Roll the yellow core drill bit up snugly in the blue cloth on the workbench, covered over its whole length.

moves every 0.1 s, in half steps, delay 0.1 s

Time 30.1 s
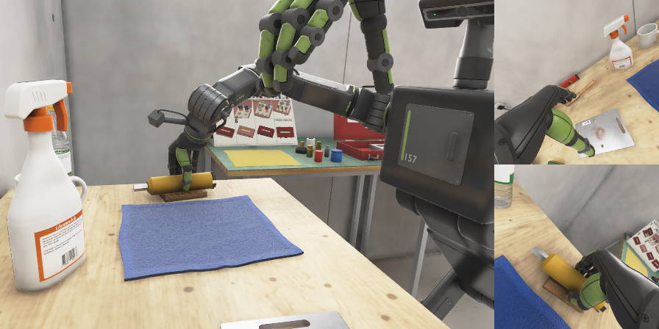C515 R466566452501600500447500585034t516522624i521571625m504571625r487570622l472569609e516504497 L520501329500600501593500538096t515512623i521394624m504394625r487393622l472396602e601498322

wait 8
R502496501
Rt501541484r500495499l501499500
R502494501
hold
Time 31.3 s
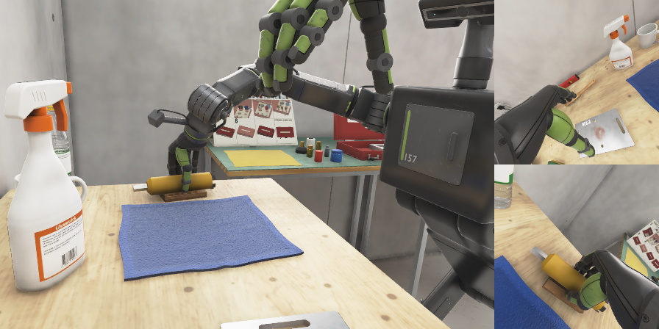C515 R466566452501600500447500585034t517521624i522571625m505570625r487570621l473567609e516504497 L520501330500600501593500538096t515512623i521394624m504394625r487393622l472396602e601498322

hold
R502474501 L492506511t500495501i500505501m500506500r500506500l500504502
R502454497 L479518522t500489501i500512501m500512500r500512500l500509505
R508446483500492500500 L468526529t500487501i500514501m500512500r500512500l500507504
R513450470500482500500 L463530532500502500500t500487500i500511500m500512500r500512500l501506503
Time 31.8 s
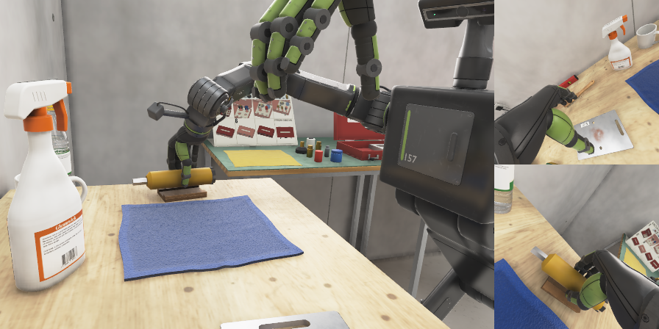C515 R466562452500600500447500585034t516521624i522571625m505570625r487570621l473567609e517502497 L518503332500600501593500538091t515506624i521401626m504400625r488400622l472400605e599499323

R512464464500466500500 L458534536t500488500i500511500m500512500r500512500l501510503
R513482462500452500500 L455536539t500488500i500511500m500512500r500512500l500511502
R517492458500446500500 L451538541t500488500i500511500m500512500r500512500l500513501
R520494450499444502500 L451538541499502502500t500489500i500511500m500511500r500511500l500512500
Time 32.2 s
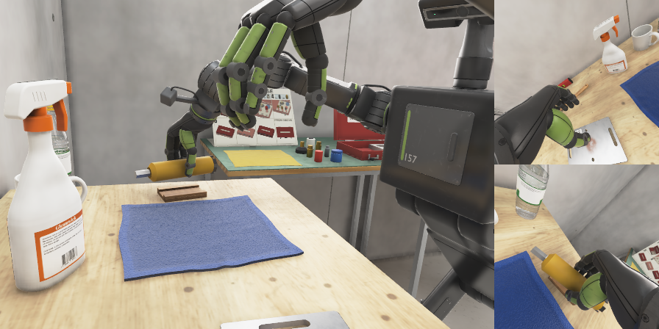C515 R468555444501600500428500569034t516521624i522571625m505570625r487570621l473567609e518498496 L508511339501600501593499537058t515490624i521417626m504416625r488416622l473413609e592501326

R519496444497446500500 L453538542t500497500i500502500m500501500r500506500l500507500
R521496443498446499500 L453538542t501484497i500509498m500504499r500504500l500504500
R522496444500444500500 L453538539500502500500t500499500i500503500m500501500e462508531
R522496444500444500500t500541483r501495499l500499500 L453540539t501485497i500511498m500507499r500501500
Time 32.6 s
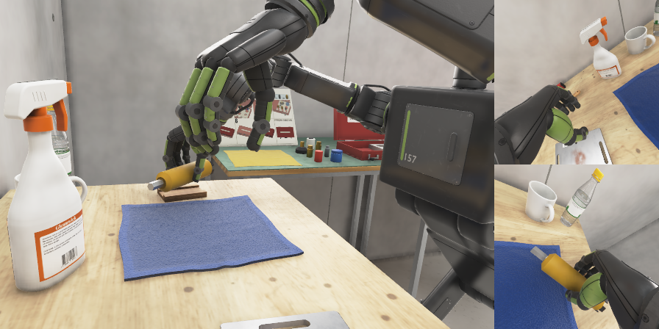C515 R472555433501600500406501534034t516521624i522571625m505570625r487570621l473567609e518498498 L497519348500600500593500536038t515478624i521427625m504424625r488426622l473424609e583505331

R519496444500446500500 L455536539t499505501i500498500m500502500
R519496444498446499500 L458534539
R519498452498444499500 L462532534
R516502459499448502500 L464528531500502503500i500498501
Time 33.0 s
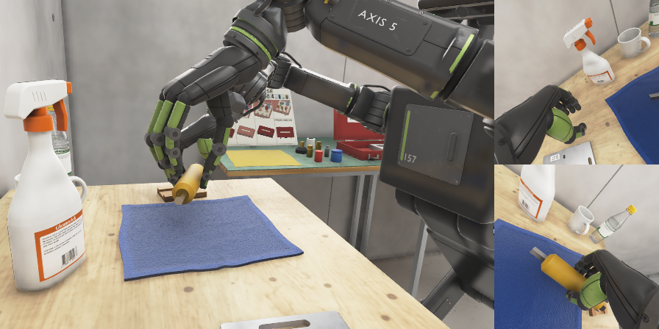C515 R476555420501600501400501492034t516521624i522571625m505570625r488570622l473567609e518499497 L486528356501600500594499535032t515476624i521430625m504428625r488427622l473425609e575507339

R514512465499460502500 L468526529
R514524468498472499500e496514489 L474524525
R511534478498486499500 L477518520
R508538489 L480516517
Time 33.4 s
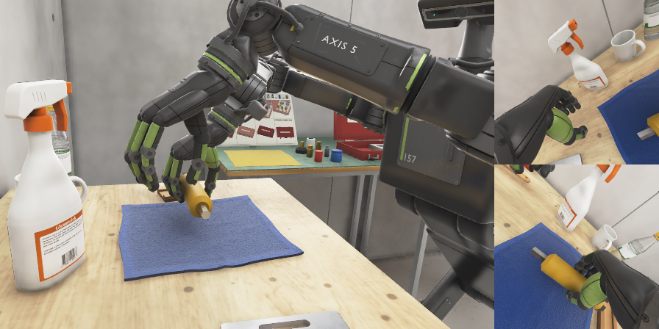C515 R479559412500600500408501461034t515521624i522571625m505570625r488570622l473567609e517502497 L478535362500600500594500534036t515479624i521428626m504428625r488427622l473425609e570510345

R505534496 L485512516
R503524500 L490510513
R503510500 L495504506
R503500500 L500500503500502500500
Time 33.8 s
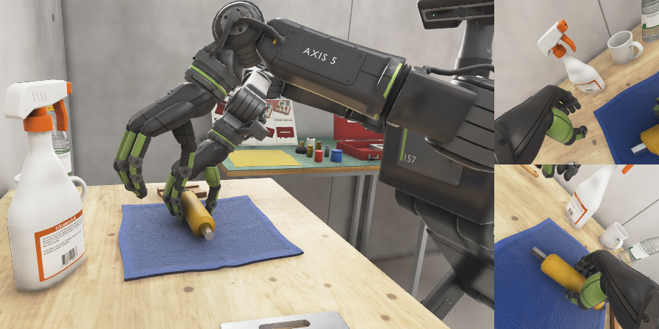C515 R479567410501600500409501459034t515521624i522571625m505570625r488570622l473567609e516506495 L474538365500600500594500534036t515479624i521428626m504428625r488427622l473425609e567511349

hold
L503496500500500500500
R503500500t501532489i499482495m500491497r500495499
Rt500511498i499494499m500497499r500498500l500499500
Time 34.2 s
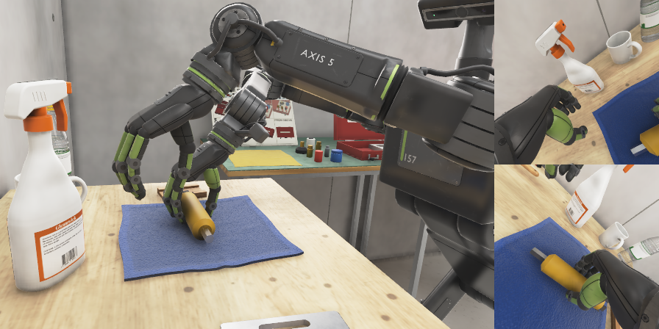C515 R479567410500600500409500460035t515521624i522571625m505570625r488570622l473567609e516506495 L473538366500600500594500534036t515479624i521428626m504428625r488427622l473425609e566511350

R502498501t500499500i500501500m500501500r500501500l500501500 L503498500
Rt500497500i500503500m500503500r500504500l500504500
R502496501t500496500i501505500m500505500r500506500l500505500 L503500500
Rt499491499i500511500m500510500r500509500l500514500 L499508502
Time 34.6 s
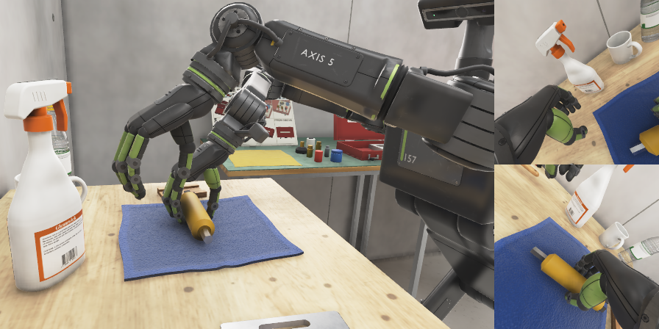C515 R479567410501600500409501460040t516518624i522574625m505573625r488573622l473569609e516506495 L473538365500600500594500534036t515479624i521428626m504428625r488427622l473425609e566511350

R502494501t499494500i500507500m500507500 L492518504499500502500
R503478500t499498500i499503500 L489526504
R502456501t500501500i499499500 L488532503499500502500
R489440504 L488534506e496512509
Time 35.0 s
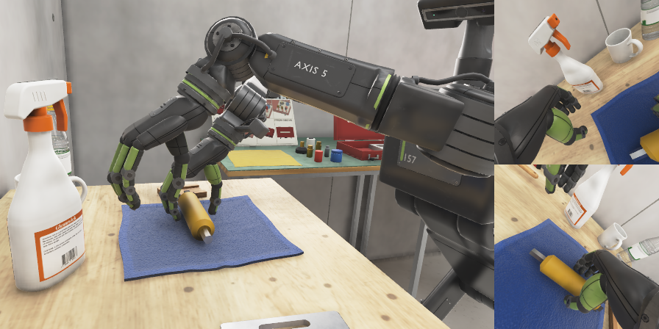C515 R479564410501600500409501460054t515512624i521581625m504581625r488581622l473582609e516505495 L471543366499600500594501534036t515479624i521428626m504428625r488427622l473425609e565513351

R473438512 L488532506500500503500
R446458525500504500500 L488528506499500504500
R422484534500506500500 L489528504
R412498537500506500500 L489524504
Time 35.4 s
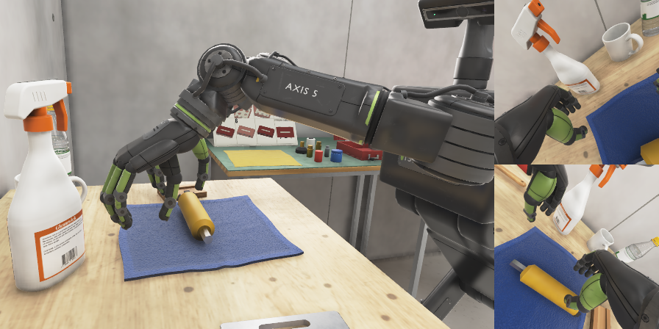C515 R470554414501600500408501461053t515513624i521580625m504581625r488581622l473582609e517501497 L468550367498600499594503534036t515479624i521428626m504428625r488427622l473425609e564516352

R418502536500506503500 L490522503
R429504531500506503500 L493520502499500502500
R438504529500506503500 L496516502
R449510524498504506500 L498512503
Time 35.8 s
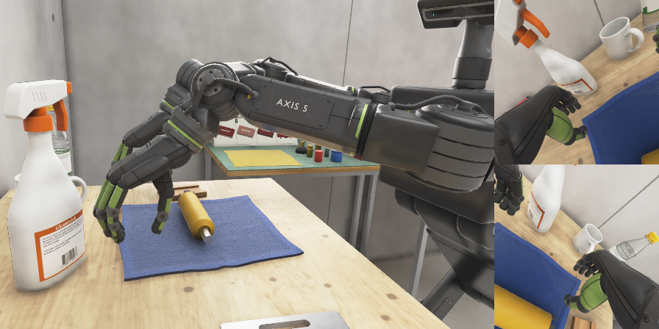C515 R452555421501600500406501465053t515513624i521580625m504581625r488581622l473582609e516505496 L465556368497600498594503534036t515479624i521428626m504428625r488427622l473425609e563519354

R463516519497500508500 L499510502
R480512513498500506500 L500506500
hold
hold
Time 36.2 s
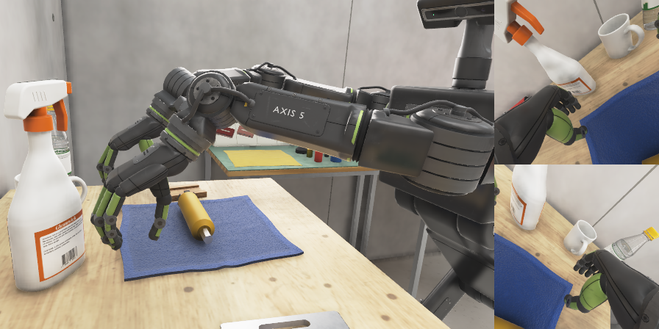C515 R445558425497600498406496466053t515513624i521580625m504581625r488581622l473582609e515509496 L464558368497600498594504534036t515479624i521428626m504428625r488427622l473425609e562520356

hold
R503498500
hold
L504496501
R504500498
hold
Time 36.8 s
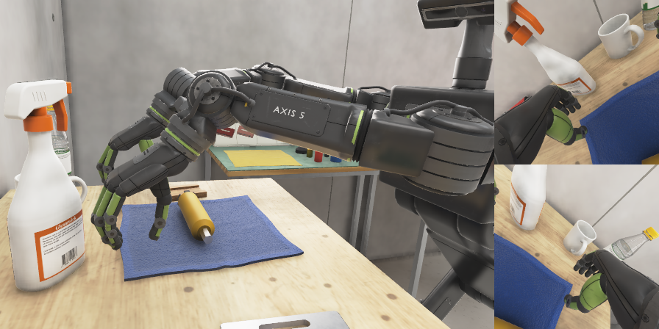C515 R445558425497600498406496466053t515513624i521580625m504581625r488581622l473582609e515509496 L464558368497600498594504534036t515479624i521428626m504428625r488427622l473425609e562520355

R504498498 L504496498
hold
hold
R503508500t500505500i500495500m500495500r500495500l499495500 L503510500
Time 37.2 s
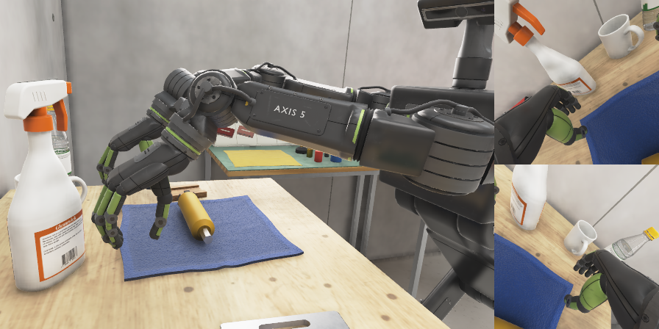C515 R445558424497600498406496466053t515513624i521580625m504581625r488581622l473582609e515509496 L464558368497600498594504534036t515479624i521428626m504428625r488427622l473425609e562520355

R503520500 L503522500
R503528500t500505500i500495500m500495500r500495500l500495500 L503528500500498503500
R504526498t500504500i500496500m499496500r500496500l500497500 L503526500
R504524498t500504500i500497500 L504528501
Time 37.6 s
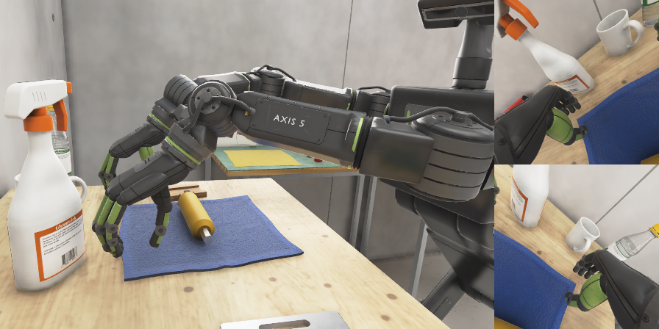C515 R445562424497600499406496466043t515517624i521575626m505576625r488576622l472577609e515511496 L464562368496600498594504534036t515479624i521428626m504428625r488427622l473425609e563523355

R504524501502500501500t500504500i500497500m500499500 L503526502
R504522501t501515497i500491498m500496499 L503524500
R503518500t500504500i500497500m500498500 L503520500
R503514500t499496501i500503501m500500501 L503514500
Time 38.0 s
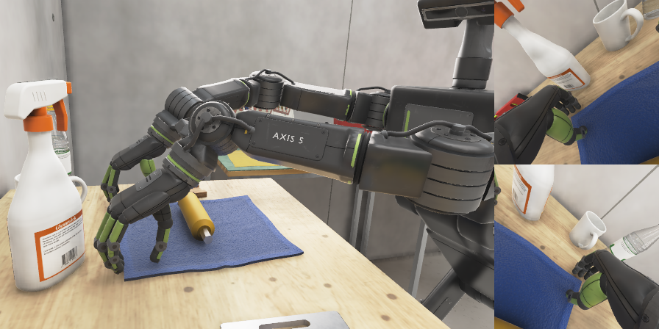C515 R445568424496600499406496466031t516525624i521570625m504572625r488573622l472575609e515513496 L464568368496600498594505534036t515479624i521428626m504428625r488427622l473425609e563526354

R503510500i500505501m500502501 L503512500
R503510500t499491501m500501500 Lt501500500
Rt499491502 L501512498
Rt500490502
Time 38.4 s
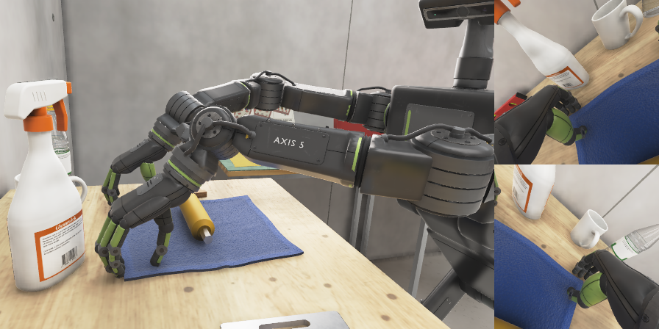C515 R445569424496600499406496466031t515527623i521572626m504572626r488573622l472575609e514514495 L464569368495600498594505534036t514478624i521428626m504428625r488427622l473425609e563527355

Rt500490502
Rt500499501i500494500m500495500r500495500l500495500 Lt501496501i500506500m500504501r500505500l500505500
R504508501t500502501 L503510500
R504506501t500503500i500494500m500495500r500495500l500495500 L503508500i500506500m500505500r500505500l500505500
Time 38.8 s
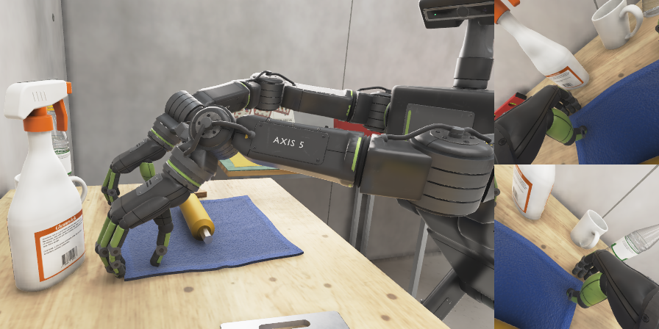C515 R445569424496600499406496466029t515526624i521569626m504570625r488570622l472573609e514514495 L464569368496600499594504534033t514478624i521431626m504430626r488430622l473428609e562527355

R503506502t500504500i500494500m500495500r500495500l500495500 L503508500t501495500i500506500m500506500r500505500l500505500
R505506504t500504500i500494500m500495500r500495500l500495500 L506508499t501494500i500506500m500506500r500505500l500505500
R508506503t500504500i500494500m500495500r500495500l500495500 L507508500t501493500i500506500m500506500r500505500l500505500
R508506503t500504500i500494500m500495500r500495500l500495500 L507508500t501493500i500506500m500506500r500505500l500505500
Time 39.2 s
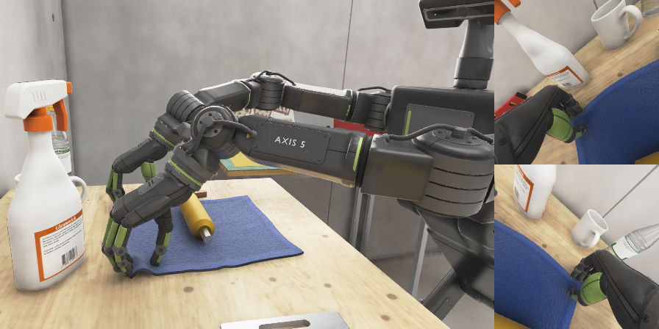C515 R446569424496600499406496466018t515530624i521561626m504563625r488564622l472566609e515514496 L465569369496600499594504534022t514474625i521438626m504437626r488436622l472434609e563527354

R508506503t500504500i500494500m500495500r500495500l500495500 L507508500500500500500t501493499i500507499m500506499r500505500l500505500
Rt500504500i500493499m500495500r500495500l500495500 L507508500t501492499i500507499m500506499r500505500l500505500
R506506502t500504500i500493499m500495500r500495500l500495500 L507508500i500506500m500506500r500505500l500505500
R508506503t500504500i500494499m500494500r500494500l500495500 L507506500t500494500i500505500r500505500l500505500
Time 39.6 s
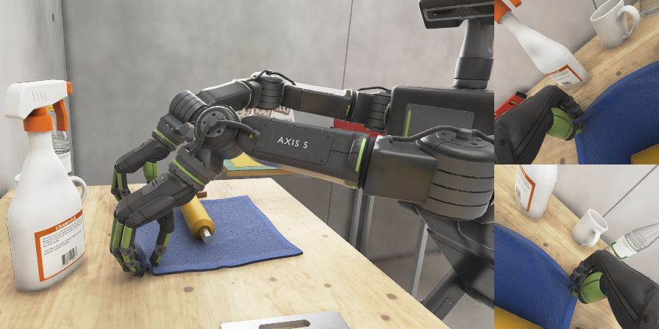C515 R447569425496600499406496466006t515534624i521554626m504557626r488558622l472560609e515513497 L466569369496600499594504534008t515468625i521446625m504445625r488443622l472441609e563527353

R508506503t500504500i500494499m500494500r500494500l500495500 L507506500t500494500i500506499m500505500r500505500l500505500
R508506503t500505500m500494499r500494500l500495500 L507506500t500494500m500506500r500506500l500505500
R509506504t500505500i500498499m500493499r500494500l500495500 L509508502t500498499i500503499m500507499r500506500l500506500e505498494
R509506504t501509497i499492497m501495498l500495500 L509508502t502481494i499512496m500506497
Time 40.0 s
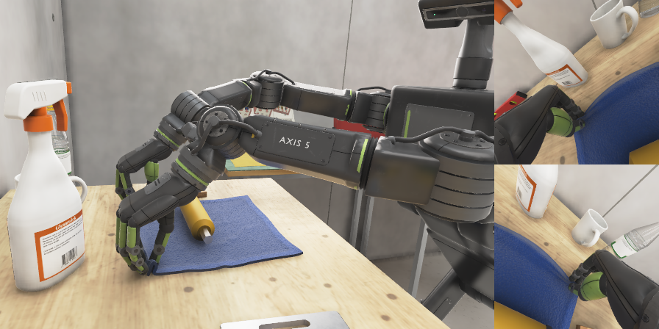C515 R448569425496600499406496466001t515537625i522553626m503553627r488550622l472553609e515513498 L467569369495600499594505534003t515466625i522448626m504448627r487450622l472447609e564527352

Rt502525489i498482493m501491495 Lt504466485i497520491m501510494
R506504502t505538479i497474488m501487492 L507506500t506455475i496525487m502513492
R508494503t505541476i495473486m501486492 L509494502
R509480504 L512480501t505456476
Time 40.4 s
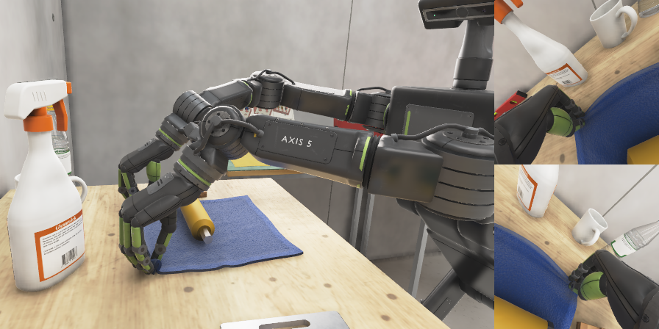C515 R449569425496600499406496466000t516539624i523552626m502549625r488547622l472549609e515513499 L468569370496600499594505534000t516464625i522449626m502452625r488453622l472451609e564526351

R515462506i496473486e506476512 L518464503
R526452509 L526452505
R538450516 L541450509
R550454520 L553454513
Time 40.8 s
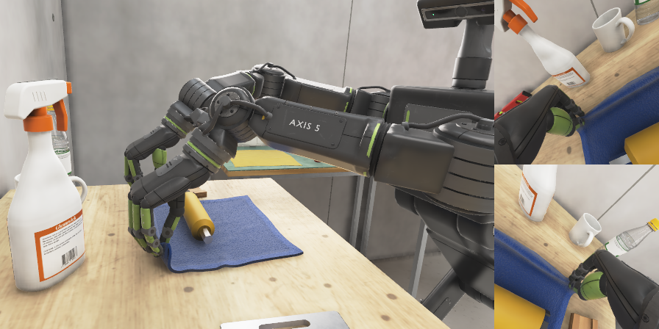C515 R453562427496600499406496466000t517540624i522553626m507550625r488547622l472549609e516508502 L472561371496600499594504534000t516463625i522448626m502452625r488453622l472451609e566523348

R556462522 L559462515
R559472525 L562470517
R564484525 L565484517e527488468
R564494525 L565494517
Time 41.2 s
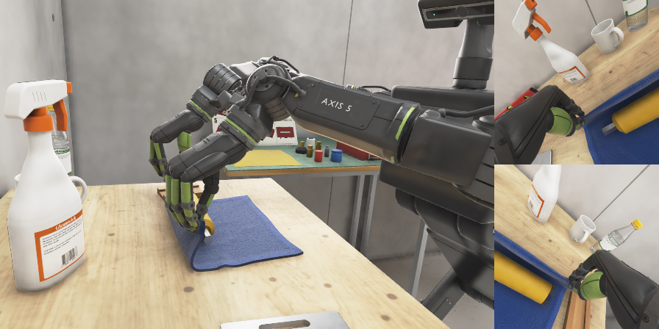C515 R465554432496600499406495466000t517540624i522553626m507550625r488547622l472549609e519504512 L485554375495600499594505534000t516463625i522448626m502452625r488453622l472451609e571520341

R559508525 L564506515
R553516523 L556514515500500500500
R542526517 L543526510
R529532512501500498500t504540477e503506512 L530532507
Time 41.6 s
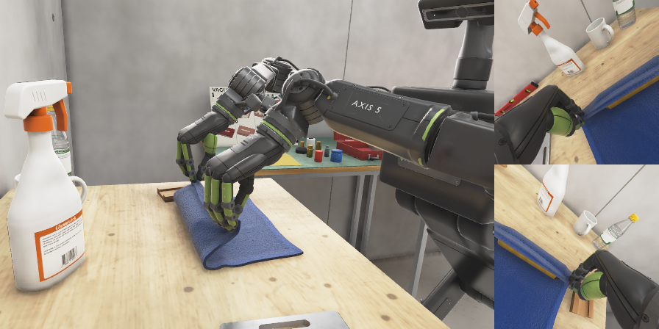C515 R477556437495600499406495466000t517540624i522553626m507550625r488547622l472549609e522504520 L497556379495600499594505534000t516463625i522448626m502452625r488453622l472451609e577520335

R518534509 L520532503
R511528506 L513526500
R505518504 L508518499
hold
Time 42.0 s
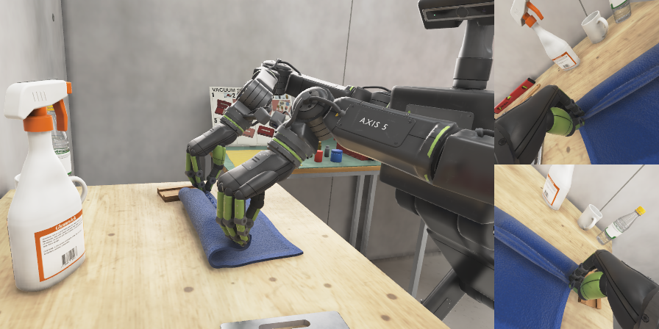C515 R481563438496600499406496466000t517540624i522553626m507550626r488547622l472549609e522505522 L501563380495600499594505534000t516463625i522448626m502452625r488453622l472451609e578524333

hold
hold
R500500503501500496500t503533483i497479491m498491495r499505501l498504501 L500500497502500494500t505461480i496523489m503508495r500498500l500498500
R500500503503500492500t499502500i499507502m498514503r497523505l494520503 L500500497503500490500t502480491i498507496m502498498r499490501l499493501
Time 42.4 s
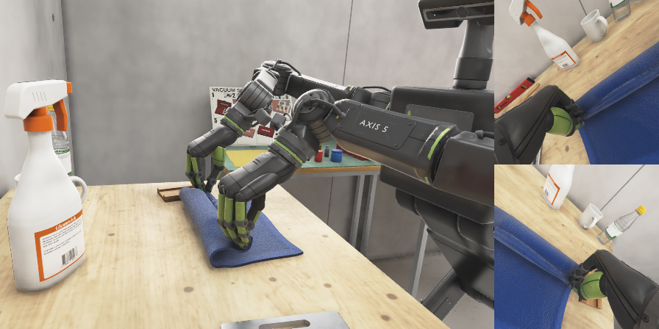C515 R481563438497600499406496466000t517540624i522553626m507550626r488547622l472549609e522506522 L501563380496600499594504534000t516463625i522448626m502452625r488453622l472451609e578524333

R502502504502502494500t498462502i500535502m498546502r498544503l496542499 L504500498t500504498i499489499m500488499r499482500l499483501
R506502505t500451499i499549498m499549500r499549498l502545493 L508502499500500497500t499514500i499484500m501485500r500478501l500482500
R516504505t500453496r502531496l505529492 L516504505t499517501i499484499m501483501r501487499l501489499
R522506504t500477496i500524495m500517497r503515497l504512495 L522506507t499511501i499490500m501489501l501493499
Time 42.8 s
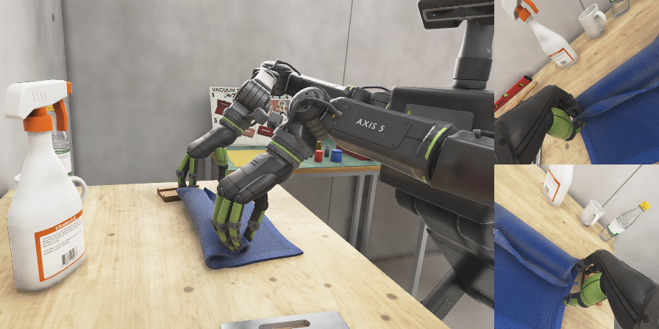C515 R482564439500600500406500467076t516502626i521589628m504596628r485596625l469595607e522506522 L502564380500600500594500534019t515470624i521435626m504437625r487432623l471433610e578524333

R527506508r502507498l501506497 L527506508t500503500i500498499m500496500
R530506510t500499500m500504499 L530506510i500501500
R530504510 L530504510e506496492
R528502509 L528502509
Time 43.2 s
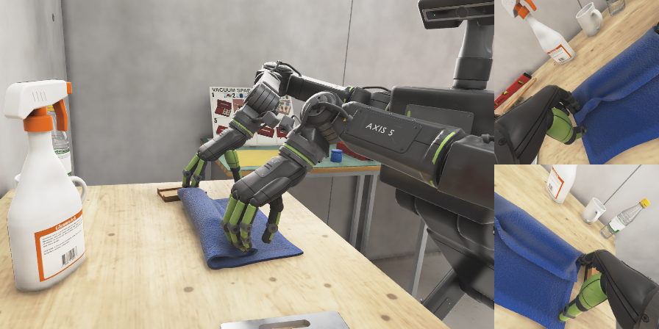C515 R488565441500600500406500467096t515488623i521605625m504606626r488607622l472604603e523506525 L508566383500600500594500534031t515476624i521430625m504430625r488430621l472428609e579525332

R525496506 L525494506
R521488506 L521488506
R512478507 L514474498
R503468510 L510458490
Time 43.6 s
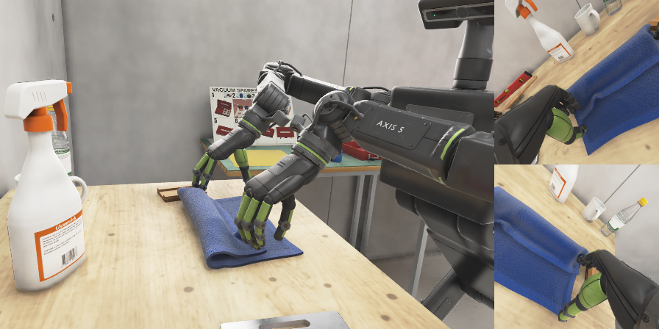C515 R492564443500600500406500467096t515488623i521605624m504606625r488607622l472604602e524506527 L513564384500600500594500534031t515476624i521431625m504430625r488430621l472428609e581524331

R499458512 L502442487
R498450516 L492434491499500502500
R494444521e516476515 L467452508497500510500
R488438526e518476516 L440478523493500520500
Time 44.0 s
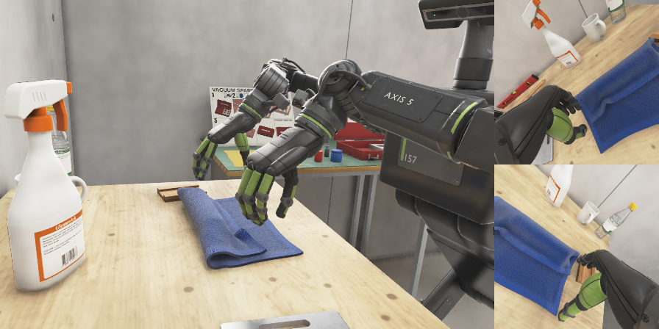C515 R492555446500600500406500467096t515488623i521605624m504606625r488607622l472604602e527504530 L511552382499600499594502534031t515476624i521431625m504430625r488430621l472428609e581519330

R480436530 L425498533492500524500
R473438535 L418504539492500524500
R471440536 L418508539492500524500
R473442532 L418506539492500524500e459510554
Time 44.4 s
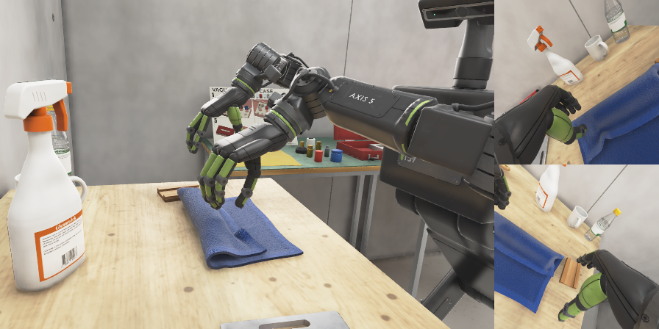C515 R486542453500600499406500467096t515488623i521605624m504606625r488607622l472604602e531500535 L493552389482598493592519533031t515476624i521431625m504430625r488430621l472428609e573519339

R474446531502500501500 L419506537492500524500e462504557
R478450529 L423506535492500524500
R481454526 L432506531493500522500
R482458524 L440504527496500519500
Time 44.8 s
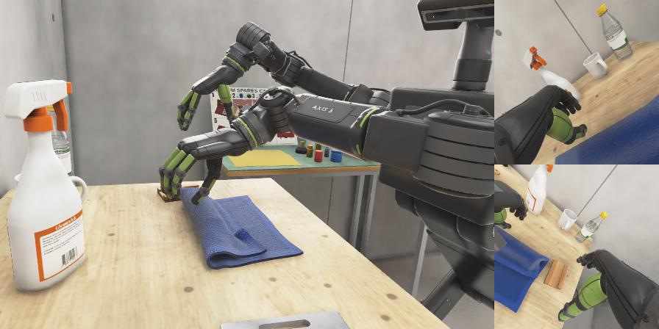C515 R481531460500600500406500466096t515488623i521605624m504606625r488607622l472604602e533499537 L475553397466593487588536532031t515476624i521431625m504430625r488430621l472428609e564520351

R484464518 L450504523495500516500
R486470515 L461504518496500512500
R494482508 L477500510498500509500
R502492501
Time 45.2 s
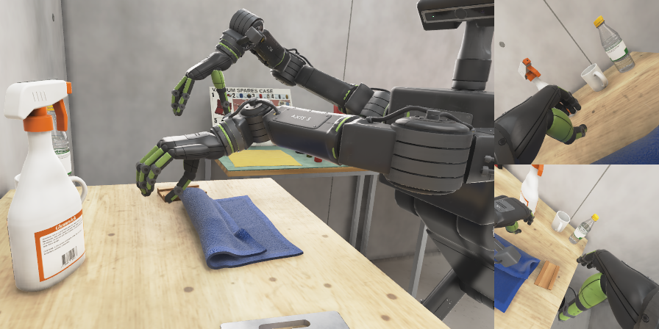C515 R477524464500600500406500466096t515488623i521605624m504606625r488607622l472604602e534498537 L464554401457589484584546530031t515476624i521431625m504430625r488430621l472428609e560523361

hold
hold
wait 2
Lt504498500i501496501m500499500
R503498500 L503498500t528484498i502477500m500487503r499495501l500499500
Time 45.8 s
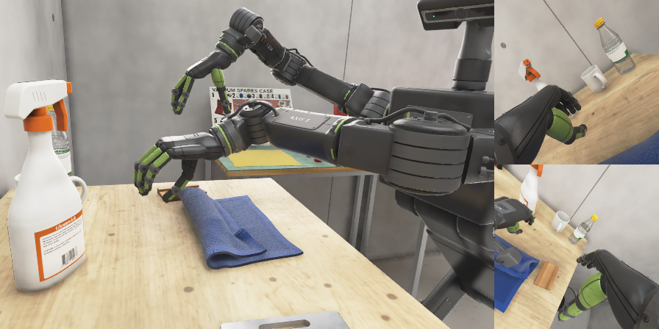C515 R477524464500600500406500466096t515488623i521605624m504606625r488607622l472604602e534498537 L463554401456588484583547530031t515476624i521431625m504430625r488430621l472428609e559524362

Lt547465485i503454492m500459502r498478502l497491500
Lt545448469i505439475m500441493r496447493l492473494
Lt518442457m500437475r496438478l490459483
Lt493454464i502478484r498458479l493466481
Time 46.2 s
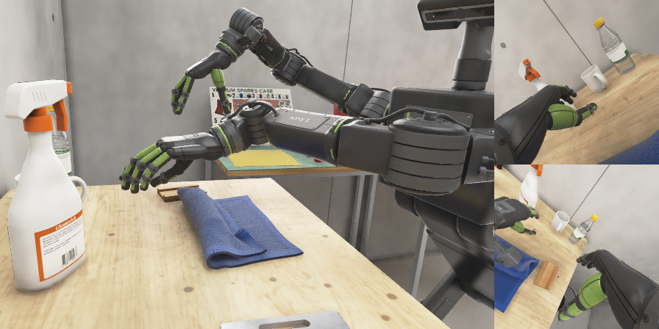C515 R477524464500600500406500466096t515488623i521605624m504606625r488607622l472604602e534498537 L463554401456588484583547530043t564443610i524382617m504389628r485402623l468416608e559524362

Lt486474479i501491491
Lt493491493i500495494m501493493r499492492l499492493
Lt495497499l499495495
L503512500m500498498l499496496
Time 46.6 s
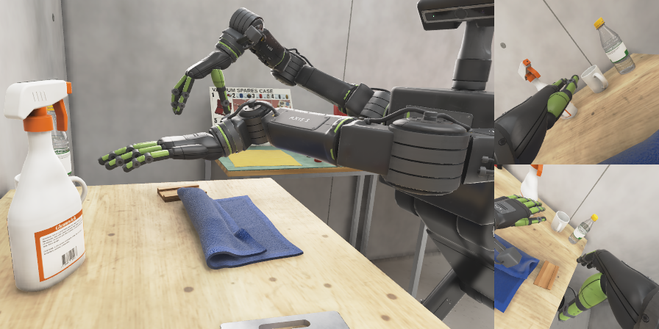C515 R477524464500600500406500466096t515488623i521605624m504606625r488607622l472604602e534498537 L463554401456588484583547530030t559398574i527358598m504348604r483359601l461381589e559524362

L504538501t497499500
L504560501e500528503
L506568499
L507566500499502502500
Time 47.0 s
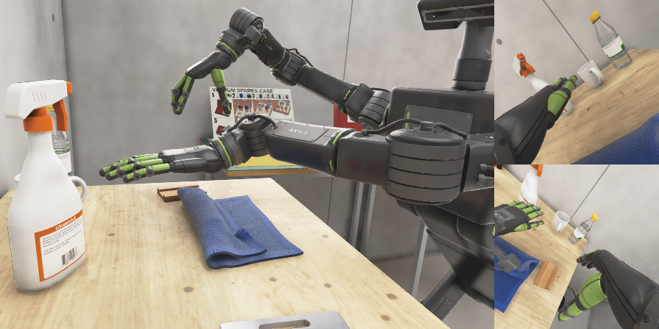C515 R477524464500600500406500466096t515488623i521605624m504606625r488607622l472604602e534498537 L463562402456589484583546530030t556396575i527357597m504347602r482356598l460377585e559528362

L506558502
L504546501
L504534501
L509520502
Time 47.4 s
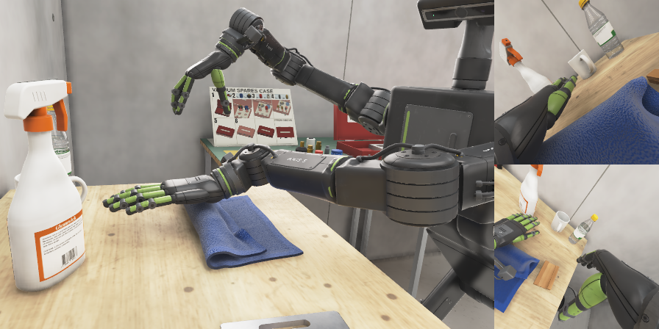C515 R477524464500600500406500466096t515488623i521605624m504606625r488607622l472604602e534497537 L464575402456588484583547529030t555396574i527357597m504347602r482356598l460377585e560535362

L519504504e501496496
L531496508e503492490
L539496512
L543498513
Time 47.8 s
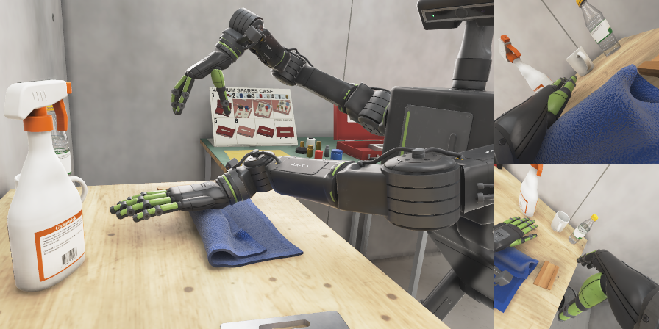C515 R477524464500600500406500466096t515488623i521605624m504606625r488607622l472604602e534498537 L467577403456588484583547529030t555396574i527357597m504347602r482356598l460377585e560535361

L548498513
L551498516
L554498515
L560498517e504500491
